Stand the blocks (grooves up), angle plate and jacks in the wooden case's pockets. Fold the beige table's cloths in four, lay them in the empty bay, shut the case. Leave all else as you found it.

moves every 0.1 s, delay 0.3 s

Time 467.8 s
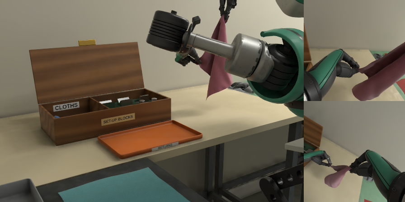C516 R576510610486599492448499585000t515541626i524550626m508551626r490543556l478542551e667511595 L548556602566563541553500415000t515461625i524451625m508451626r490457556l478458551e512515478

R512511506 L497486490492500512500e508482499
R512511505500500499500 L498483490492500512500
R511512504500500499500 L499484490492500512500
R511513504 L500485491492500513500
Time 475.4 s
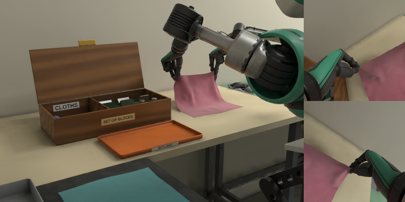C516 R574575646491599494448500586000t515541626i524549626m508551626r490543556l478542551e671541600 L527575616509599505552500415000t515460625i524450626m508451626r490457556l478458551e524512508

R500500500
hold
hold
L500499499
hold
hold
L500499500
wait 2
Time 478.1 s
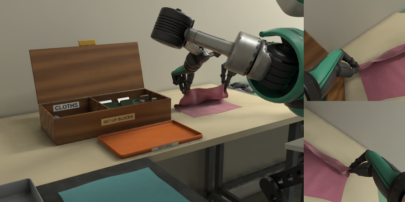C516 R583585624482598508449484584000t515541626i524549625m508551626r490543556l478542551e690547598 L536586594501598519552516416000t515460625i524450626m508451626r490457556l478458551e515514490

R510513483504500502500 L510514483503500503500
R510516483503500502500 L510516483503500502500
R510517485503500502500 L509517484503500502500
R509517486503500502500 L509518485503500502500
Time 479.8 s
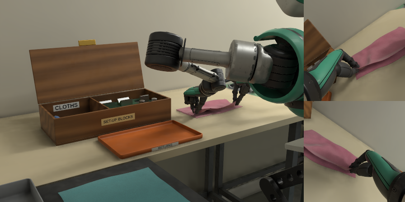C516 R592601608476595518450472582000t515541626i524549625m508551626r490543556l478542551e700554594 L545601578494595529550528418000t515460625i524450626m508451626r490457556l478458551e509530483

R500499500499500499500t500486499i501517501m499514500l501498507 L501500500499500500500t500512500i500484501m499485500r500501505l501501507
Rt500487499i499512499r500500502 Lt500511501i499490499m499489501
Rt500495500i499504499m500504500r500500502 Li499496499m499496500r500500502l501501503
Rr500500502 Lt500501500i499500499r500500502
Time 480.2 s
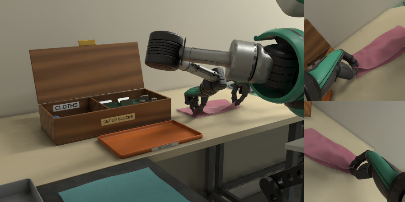C516 R592601608478596518450473583008t515536624i524558626m506559625r490541562l479539555e700554594 L546601577494596527550527418009t515464624i525441626m507441625r490459561l478460556e509529483

Ri500499500m500499500r500500502l500500501 Lm500501500r500500502
Rr500500502 Lr500500502
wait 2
L501499499499500499500
R501500499 L501500498
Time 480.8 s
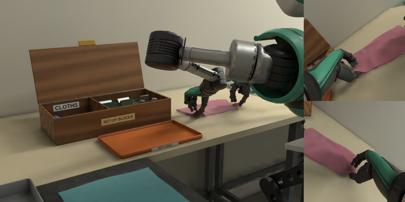C516 R592601608479596517450474582023t515528624i523566625m506565625r490540565l478539560e700554594 L546601577494596527550526418022t515472624i523434625m506435625r490459566l479461560e509529483

R501500498499500499500 L502500496498500498500
R502500497498500499500 L503500494496500497500
R502499497498500499500 L505499492494500497500
R502500496497500498500 L506499491493500496500
R502500496497500498500 L508496488495500497500
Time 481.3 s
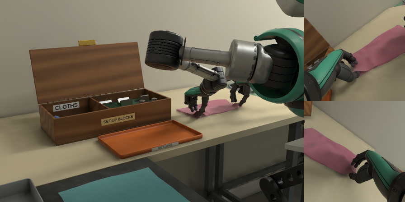C516 R592601607479596516450475583022t515528624i523566625m506565625r490540566l478539560e700554594 L546601577495597525551524417022t515472624i523434625m506435625r490459566l479461560e509529483

R502500496497500498500 L509491486497500498500
R503500495497500498500 L508484487498500499500
R503499495497500498500 L505479492498500499500e501487493
R503499495497500498500 L503478497498502499500
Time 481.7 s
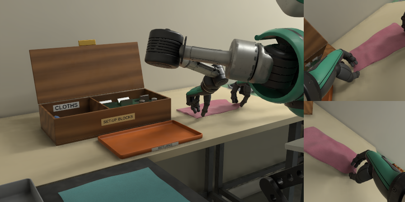C516 R593601606481597513449479584022t515528624i523566625m506565625r490540566l478539560e700553594 L549601573500598517552515416022t515472624i523434625m506435625r490459566l479461560e509527481

R504499495 L503482501497504499500
R504498494498500499500 L503487504498506500500
R505497493e503495500 L503491505499508501500
R504495493 L503493505499509501500
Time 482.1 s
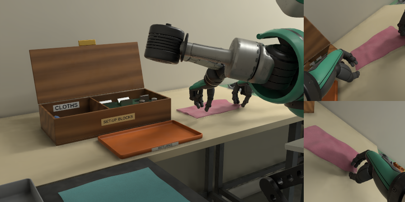C516 R594601604484598509449484584022t515528624i523566625m506565625r490540566l478539560e700553594 L551594569501599515551512415022t515472624i523434625m506435625r490459566l479461560e509524478

R504493494 L502493506499509501500
R503492495499500499500 L503493507499509501500
R502491496 L503494507499509501500t500503500i500497500m500496500
R501489497499500499500 L503494506499509501500t500509500i500491500m500491500
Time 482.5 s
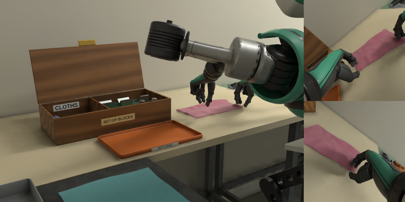C516 R596600601484599507449486585022t515528624i523566625m506565625r490540566l478539560e701552594 L552590570502599512542510410022t515472624i523434625m506435625r490459566l479461560e510522477

R501489498 L503494506499509501500t500514500i500486500m500486500
R502489499499500499500 L503494506499509501500t500517500i500483500m500483500
R503490499 L503494506499508501500t500518500i500483500m500483500
R503490500499500499500 L503494506499509501500t500515500i500486500m500486500e502493502
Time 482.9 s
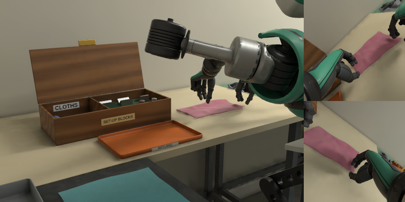C516 R597596599485599506448487585022t515528624i523566625m506565625r490540566l478539560e701550594 L553587573501599510530509405029t515475624i523431625m506431625r490459566l479461560e510521478

R503491502499500499500 L503494506499509501500
R504491503 L502493506499509501500
R506492504500500498500 L503494505499509501500
R506492504 L503493506500509501500
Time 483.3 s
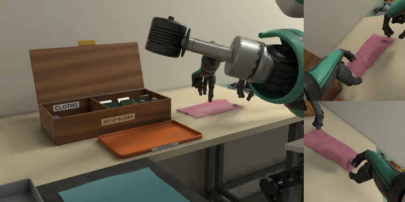C516 R598592599486599505448489585022t515528624i523566625m506565625r490540566l478539560e702549595 L555585575501600508518508402070t515495625i523410625m506411625r490459566l479461560e510519478

R506493505500500498500 L503494506500509501500
R507493505 L503494506499508501500
R507493506500500498500 L503494506499508501500
R507493505500500498500 L503496507499509500500
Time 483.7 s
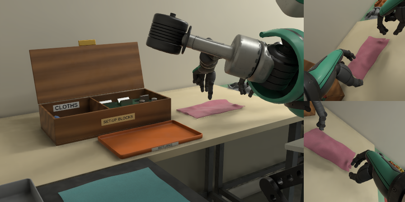C516 R600589601488599505448490585022t515528624i523566625m506565625r490540566l478539560e703547594 L556583578500600507506507400078t515500624i523407625m506407625r490459566l479461560e511517479

R506493505 L503498506500509500500
L501499504
R502498501
L500500500
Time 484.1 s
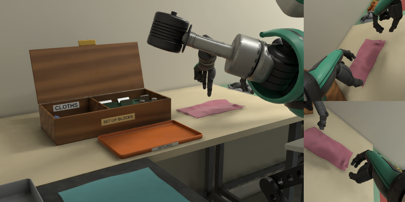C516 R603586603491599504448491585022t515528624i523566625m506565625r490540566l478539560e705545593 L557581580500600505494505400078t515500624i523407625m506407625r490459566l479461560e512516481

hold
hold
hold
hold
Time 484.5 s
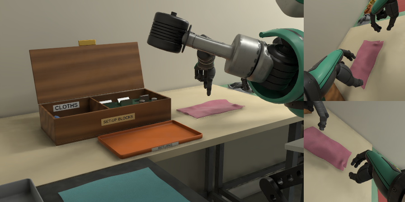C516 R604585604491600504448492585022t515528624i523566625m506565625r490540566l478539560e706545593 L557581581500600505489505401078t515500624i523407625m506407625r490459566l479461560e512517482

L500501499
hold
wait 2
R502497502500500499500 L502500503500504500500e502496503
R505494504500500498500 L503500506500507500500
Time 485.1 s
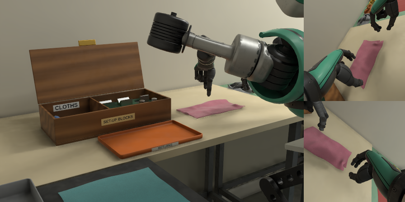C516 R604585603491600504448492585022t515528624i523566625m506565625r490540566l478539560e706545593 L557581581500600505489505401078t515500624i523407625m506407625r490459566l479461560e512517482

R507493505 L503501507499509501500
R507492505500500498500 L502501507499509501500
R507493505 L502501507500509500500
R507493505500501498500 L503501507500509500500
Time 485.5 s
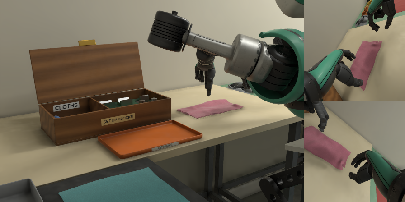C516 R605584604493600504448492585022t515528624i523566625m506565625r490540566l478539560e707544593 L558581583501600505483505402078t515500624i523407625m506407625r490459566l479461560e512516483

R507494505 L503501507500509500500
R507493506500500498500 L503501507500509500500
R507494507 L503502506500509500500
R507495506 L502502506500509500500
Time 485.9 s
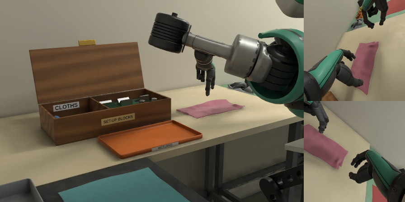C516 R608581606495600504448494585022t515528624i523566625m506565625r490540566l478539560e709543592 L559582585501600504471504405078t515500624i523407625m506407625r490459566l479461560e512517486

R508496506499500499500e507494496 L502501507500509500500
R508496507 L503501507500509500500
R508497507 L503501507499509501500
R508498507 L503502507499509501500
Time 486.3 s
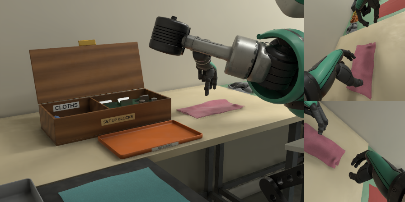C516 R611579609496600504448494585022t515528624i523566625m506565625r490540566l478539560e711542591 L560583588501600504459504409078t515500624i523407625m506407625r490459566l479461560e513520489

R508497507499500500500 L503501507500509501500
R508497507 L503502506500509500500e503504510
R508496507499500499500 L502501506500509500500
R508497507 L502501507500509500500
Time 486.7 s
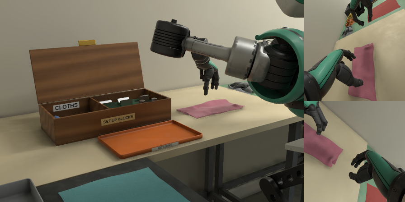C516 R614578612497600503448496585022t515528624i523566625m506565625r490540566l478539560e714540589 L561583591500600502447502415078t515500624i523407625m506407625r490459566l479461560e513522493

R508497507 L503502507499508500500
R507497507 L503502507499508500500
R508497507499500500500 L503502507500509501500
R508497507 L503501506500509500500
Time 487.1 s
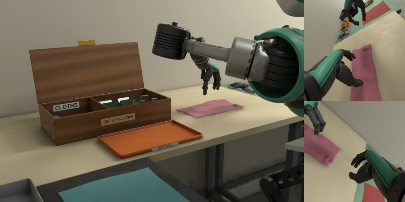C516 R617577615498600502448497585022t515528624i523566625m506565625r490540566l478539560e716540587 L562584594501600502437502423078t515500624i523407625m506407625r490459566l479461560e514524497

R508497507499500499500 L503501507500509500500
R508497507 L502501507500509500500
R508497507 L503502507500509501500
R508497507 L503501506499508501500
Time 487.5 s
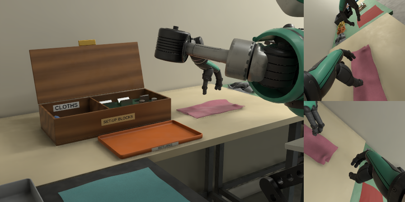C516 R620576618498600501448498585022t515528624i523566625m506565625r490540566l478539560e719539586 L563585596501600501428501431078t515500624i523407625m506407625r490459566l479461560e516527502

R506497506499500500500 L503501505499507500500
R505498505 L502501504500506500500
R504499503 L501501503500505500500
L500500502
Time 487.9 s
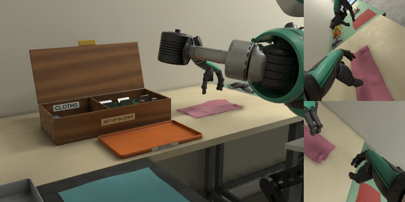C516 R624575621499600501448499585022t515528624i523566625m506565625r490540566l478539560e721539584 L564585599500600500420500440078t515500624i523407625m506407625r490459566l479461560e518530506

R501499500
hold
hold
R500500500
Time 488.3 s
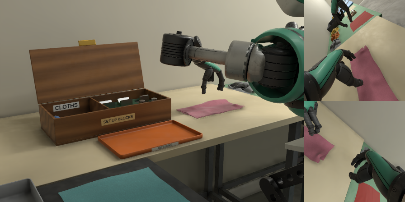C516 R625574622499600500448500585022t515528624i523566625m506565625r490540566l478539560e722539583 L565586600500600500417500445078t515500624i523407625m506407625r490459566l479461560e520531509

hold
L500501500
L500502500
L500506500
L500509500500501500500e500501500
L500514499
L500518500501501500500
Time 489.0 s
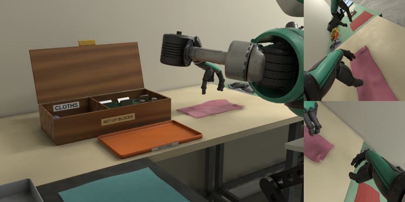C516 R625574622499600500448500585022t515528624i523566625m506565625r490540566l478539560e722539583 L565586600500600500417500444078t515500624i523407625m506407625r490459566l479461560e520532509

L500521499501501499500
L499522499
L499520499
L500516500500501500500
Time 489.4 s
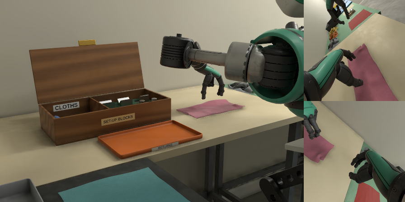C516 R625574622499600500448500585022t515528624i523566625m506565625r490540566l478539560e722539583 L565593600500600500416500446078t515500624i523407625m506407625r490459566l479461560e520533510

L500512500
L500508500
hold
L500501500
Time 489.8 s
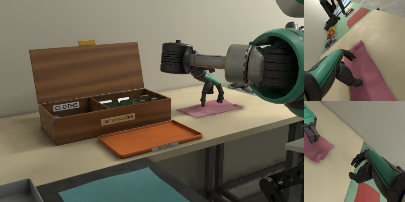C516 R625574622499600500448500585022t515528624i523566625m506565625r490540566l478539560e722539583 L565600600501600501415501447078t515500624i523407625m506407625r490459566l479461560e520538510

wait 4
L500498500
hold
hold
L500500500
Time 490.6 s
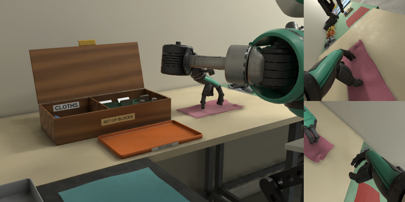C516 R625574622499600500448500585022t515528624i523566625m506565625r490540566l478539560e722539583 L565602600501600501415501447078t515500624i523407625m506407625r490459566l479461560e520539510

Le501497502
hold
L500500500
L500503499
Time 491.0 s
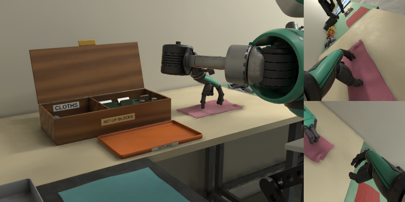C516 R625574622499600500448500585022t515528624i523566625m506565625r490540566l478539560e722539583 L565602600501600501415501447078t515500624i523407625m506407625r490459566l479461560e520539510

L500504499
L500504500
L500503500
L500503500
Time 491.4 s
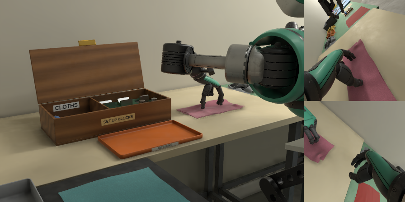C516 R625574622499600500448500585022t515528624i523566625m506565625r490540566l478539560e722539583 L565602600501600501415501447078t515500624i523407625m506407625r490459566l479461560e520539510

L500503500
L500503500
L500503500
L500504499
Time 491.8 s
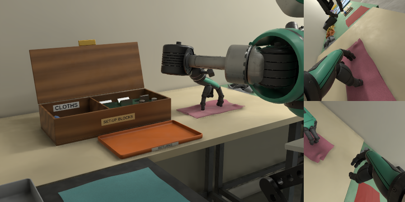C516 R625574622499600500448500585022t515528624i523566625m506565625r490540566l478539560e722539583 L565604600501600501415501447078t515500624i523407625m506407625r490459566l479461560e520539510

Lt500495500i500505500m500505500
Li500503500m500503500
L500504500t501486501i500507501m500506500r500500498l500500498
Lt501477499i500510500m500510499r500500497
Lt501476499i500511500m500511499l501500497
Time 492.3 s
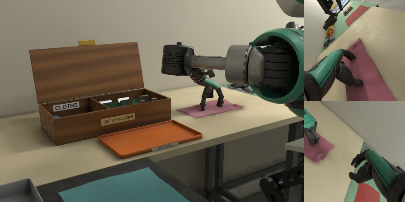C516 R625574622499600500448499585022t515528624i523566625m506565625r490540566l478539560e722539583 L565604600501600501415501447077t515500624i523408625m506408625r490459566l479461560e520540511

Lt502479498i500510499m500510499r500500497
L501503500t502483497i500512499m500511499r500500497l501499497
L500503499t501488498i499512499m500510499
Lt501489498i499512499m500510499r500500497l500500498
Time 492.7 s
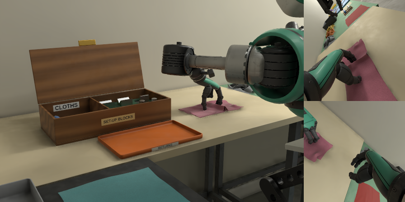C516 R625574622499600500448499585022t515528624i523566625m506565625r490540566l478539560e722539583 L564604600500600501415501447050t514483624i523418625m506418624r490459563l479461558e520540511

L499503499t500493499i499509499m500508499l500500498
Lt500498500m500505500r500499497l500500498
Lt500502501i501503500l500499498
L500504499t500505502i501501501l500499498
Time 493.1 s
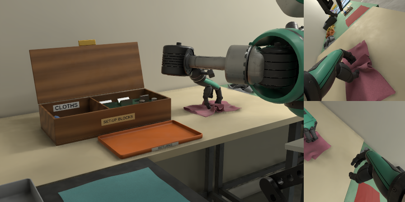C516 R625574622499600500448500585022t515528624i523566625m506565625r490540566l478539560e722539583 L565604600501600501415502447022t516467622i523430624m506430623r490460560l479460555e520540511

Lt499505502m500500501r499499499l500499499
Lr499499500l500499500
Lt499504501m500500501r500500502l500500502
hold
Lt500505501i500498500m500498501r500500503l501502503
L499504499t500507501i501496500m500496501r500500504l501502503
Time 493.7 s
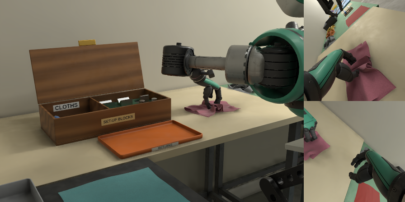C516 R625574622499600500448499585022t515528624i523566625m506565625r490540566l478539560e722539583 L565604601501600501415502447017t515467623i523436625m506435624r490458557l478459552e520540511

Lt500508501i501495500r500501503l500501502
Lt500508502i501495501m500496501r500500502l500500502
Lt500508502i500496501m500497501r500500502l500500502
Lt500508502i500497501m500497501
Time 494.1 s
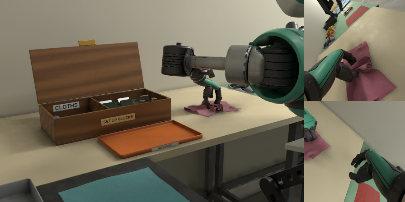C516 R625574622499600500448499585022t515528624i523566625m506565625r490540566l478539560e722539583 L565604600501600501415502447020t515469623i523435624m506434624r490459561l479461555e520540511

Lr500500502l500500502
Lt501507501r500500502
hold
Lt501507501r500501501
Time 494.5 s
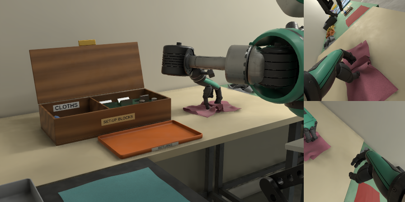C516 R625574622499600500448499585022t515528624i523566625m506565625r490540566l478539560e722539583 L565604601501600501415502447029t515474624i524430625m506430625r490459564l479461558e520540511

hold
Li500500501m500501500
hold
Lt501510501i500496500m500497500
hold
L499504499t501509500i500495500
Li500497500
Lt501508500i500497500m500498500
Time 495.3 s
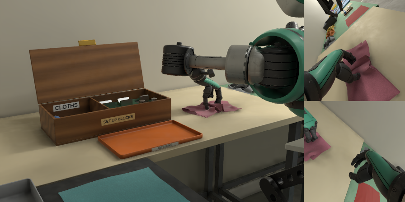C516 R625574622499600500448499585022t515528624i523566625m506565625r490540566l478539560e722539583 L565604601501600501415501447035t515479625i524428626m506428626r490460566l478461559e520540511

Lt501509500i500495500m500496500
Li500495500
Li500496499
L500504499t501507500i500494499m500496500
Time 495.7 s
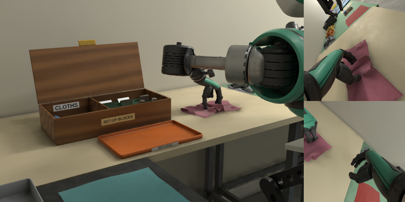C516 R625574622499600500448499585022t515528624i523566625m506565625r490540566l478539560e722539583 L565604601501600501415501447044t515484624i524424626m506426626r490460566l478461559e520540511

Lm500495500
Li500499500m500494499
Lm500496500
Lt501500500m500501500
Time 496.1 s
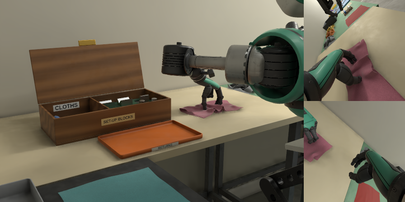C516 R625574622499600500448499585022t515528624i523566625m506565625r490540566l478539560e722539583 L565604601501600501415501447055t515490624i524418625m506421625r490460566l478461559e520540511

Lt501491500i500504501m500506500r500500499
Lt501483499i499507500m500509499r500500497l501500497
Lt501478497i499509499m500510498
Lt501484498m500508499r500500497
